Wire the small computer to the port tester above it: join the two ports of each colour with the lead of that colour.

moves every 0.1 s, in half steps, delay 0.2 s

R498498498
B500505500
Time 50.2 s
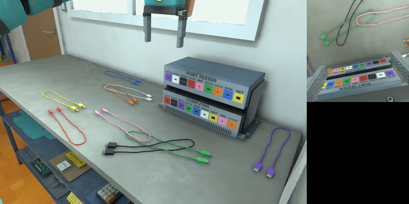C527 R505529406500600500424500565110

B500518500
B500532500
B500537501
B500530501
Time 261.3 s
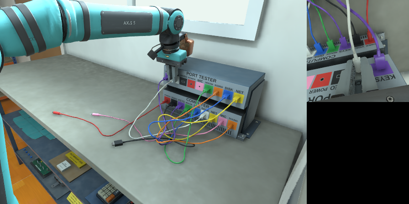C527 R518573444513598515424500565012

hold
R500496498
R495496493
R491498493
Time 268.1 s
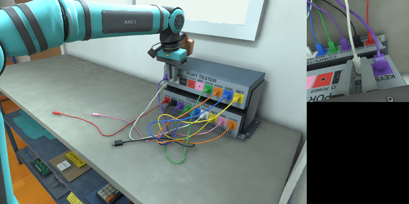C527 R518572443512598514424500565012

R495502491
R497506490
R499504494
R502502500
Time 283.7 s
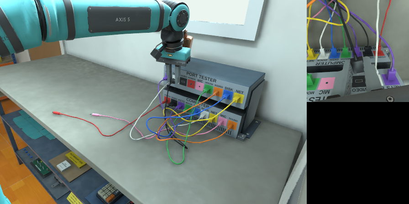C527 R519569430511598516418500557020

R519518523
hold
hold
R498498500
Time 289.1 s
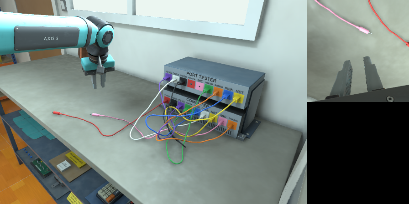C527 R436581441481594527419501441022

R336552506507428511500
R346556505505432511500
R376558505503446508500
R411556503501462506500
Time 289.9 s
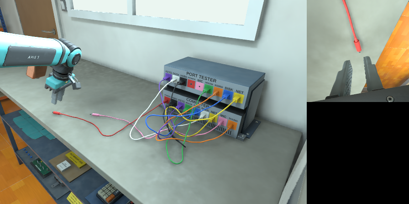C527 R394599442460591512471500404022

hold
hold
R496520500
R494542499
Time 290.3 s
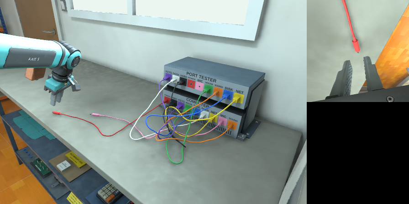C527 R394599442459591512471500404022

R494558499
R496558498
R496548498
R498536498
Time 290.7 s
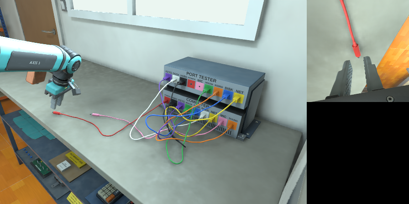C527 R394606442459591512471500404022

hold
R500508498
hold
hold
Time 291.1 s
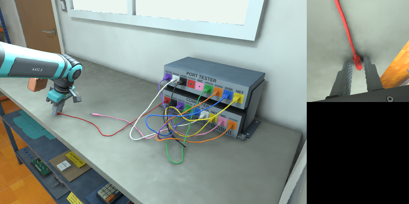C527 R393612442459591512471500404022

R498498498500500500478
hold
hold
R500498498
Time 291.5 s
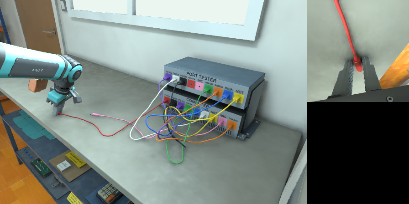C527 R393612442459591512471500404010

R500492498
R500484498
R500470498
R500456498
R500446498
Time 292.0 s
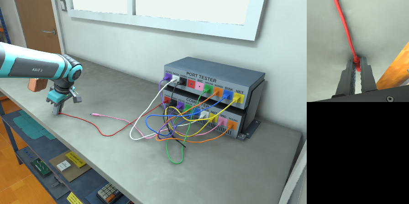C527 R393611442459591512471500404010

R500444500
R498454498
hold
hold
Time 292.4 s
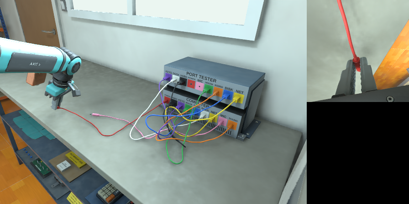C527 R393603442459591512471500404010

hold
hold
R519472494500510500500
R542446489502522500500
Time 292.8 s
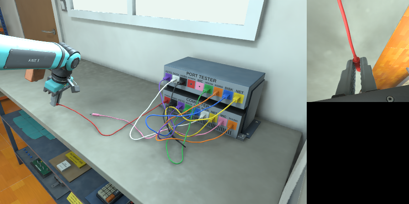C527 R393601442459591512471500404010

R579422480502538502500
R612416472502554502500
R637416467502564502500
R650422462502570500500
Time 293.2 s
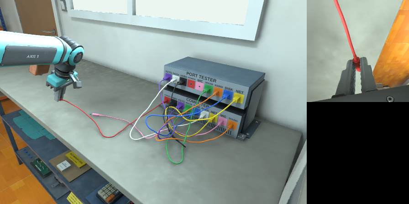C527 R404590440461590520454500411010

R656426461500570500500
R658430459500570498500
R662434460498568498500
R662436458499568496500
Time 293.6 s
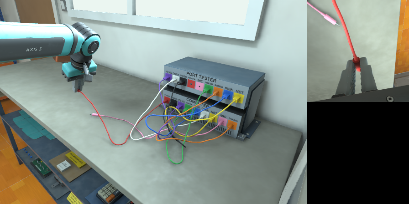C527 R429578434470589534424499435010

R664440458497568496500
R666442458495566495500
R668446461494568497500
R672452463494568497500
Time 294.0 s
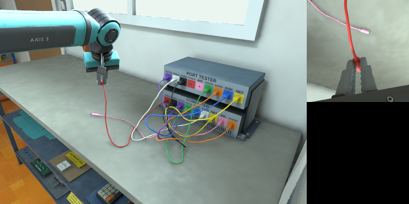C527 R456568428486590541405499468010

R673462467496570498500
R677472472496572498500
R680490482498576498500
R680508492500578498500
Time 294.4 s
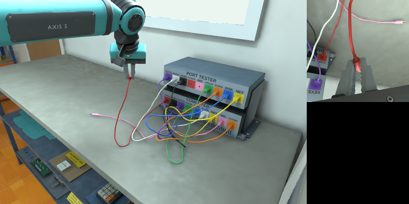C527 R484561423502591541400499507010

R673526505502576496500
R661540516502570496500
R636546525503558494500
R611548530500544496500
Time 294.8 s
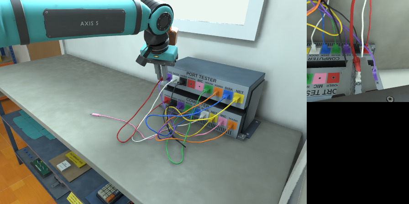C527 R513564423519591537412499548010

R579542532500526496500
R551534529500514498500
R528522520
hold
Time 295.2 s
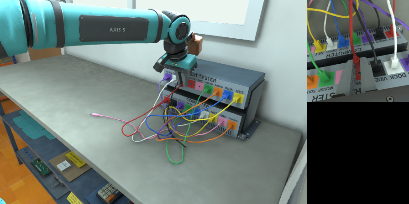C527 R528571428527591533423500564010

hold
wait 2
R500498502
R501498504
R503496506
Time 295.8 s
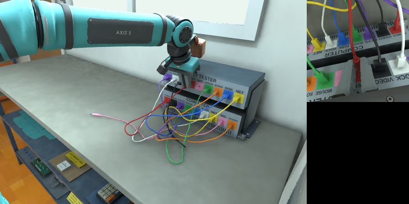C527 R530573430527590533424500565010

R505496507
R507496509
R511498511
R507498511
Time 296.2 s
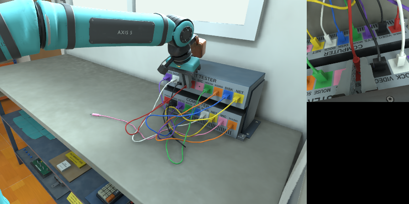C527 R531573431527591532424500565010

R503498506
R501498504
hold
hold
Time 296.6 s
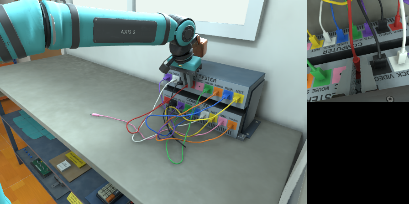C527 R532573432527591532424500565010

R503498506
R507498509
R510498513
R510498513
R509498511
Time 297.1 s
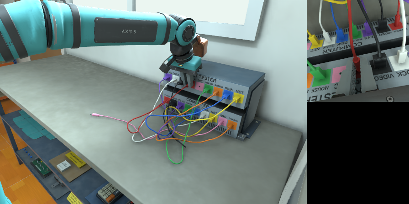C527 R533573432527591532424500565010

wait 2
R503498504
R500498502
R498498500
R496498498
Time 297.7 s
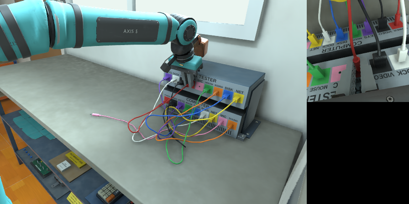C527 R533573433527591532424500565010

hold
hold
R496498500500500498510
hold
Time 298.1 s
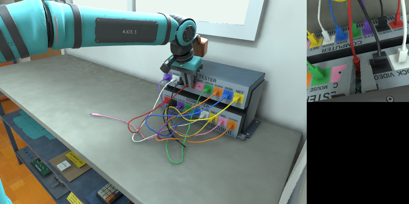C527 R533573433527591532424500565010

hold
hold
R496492498
R485470492500496500500
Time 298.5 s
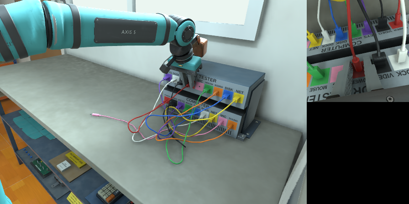C527 R533573433528590532424500565020

R469446486502488500500
R435434488502468498500
R404442494504446499500
R380466505504428499500
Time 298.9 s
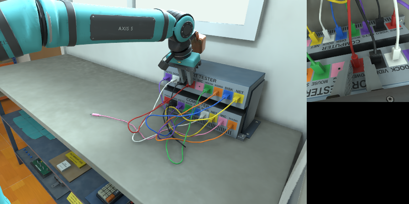C527 R528567431526590535420500560020

R370488512504418499500
R361506517504414500500
R353516518504412500500
R340520518502412502500
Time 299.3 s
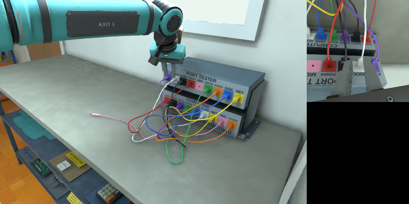C527 R508563432510589544402501521020

R333524517500412502500
R329528517498412502500
R331536517498412502500
R341546514496412500500
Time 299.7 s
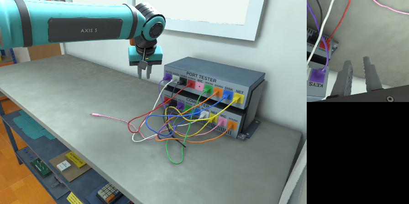C527 R478568436485589542406501466020

R353556514498414500500
R368568512498414500500
R382580511498414502500
R394594509498414502500
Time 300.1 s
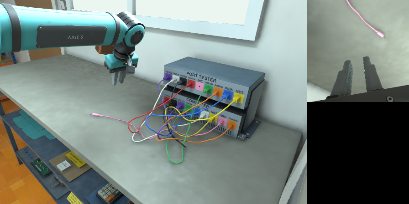C527 R457576438470590532429501430020

R406602508498418500500
R427598505498434500500
R447586503498454500500
R472556500498474502500
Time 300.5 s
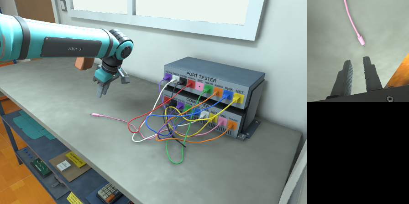C527 R441592439460591514468501405020

hold
hold
R498500498
hold
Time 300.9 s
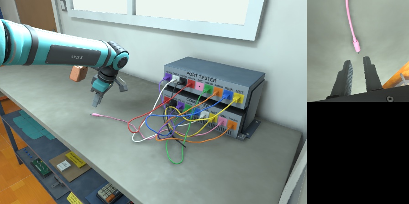C527 R438599439458591509479500402020

hold
R494520499
R490542499
R490558499
R494558499
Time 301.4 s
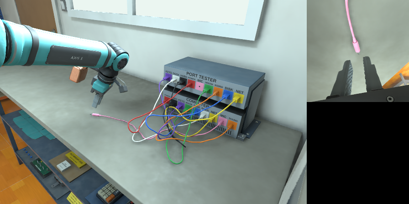C527 R437602439458590509479499402020

R496548500
R498536500
hold
R500508498
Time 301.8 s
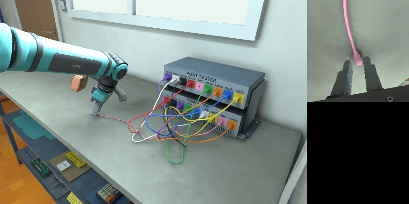C527 R436611440458590509479499402020

hold
hold
R498498498500500498480
hold
hold
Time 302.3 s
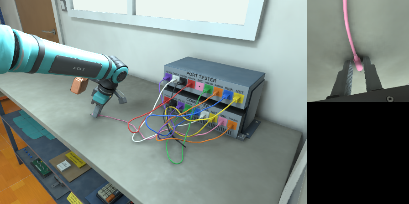C527 R437612440458590509479499402020

hold
R500492498
R500484498
R500470498
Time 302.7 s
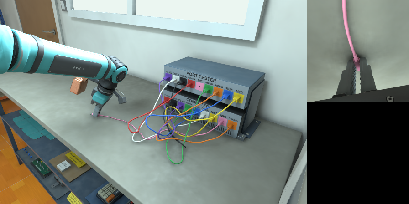C527 R436612440459591509479500402009

R500456498
R500446500
R500444500
R498454500
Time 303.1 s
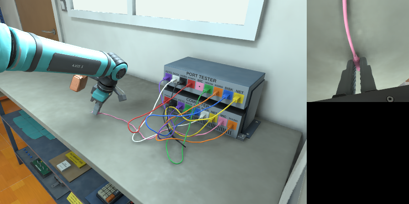C527 R437607439459591509479500402009

hold
hold
hold
hold
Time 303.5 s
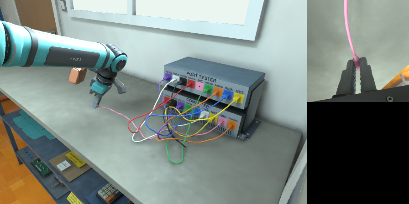C527 R436601440459591509479500402009

R506472481502508500500
R515446460502518500500
R530424425502534500500
R543418399500548500500
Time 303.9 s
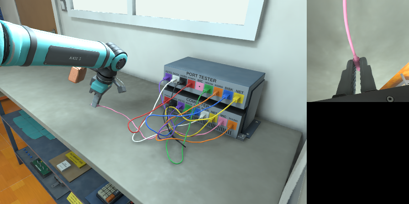C527 R437597438459591511475500403009

R557418380500560500500
R570422374498568500500
R586426376498574500500
R599428383498576500500
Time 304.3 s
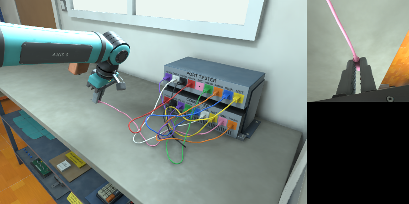C527 R446584420464590523447500415009

R614430393498578498500
R625432403498580498500
R638436414498582498500
R648440430498584498500
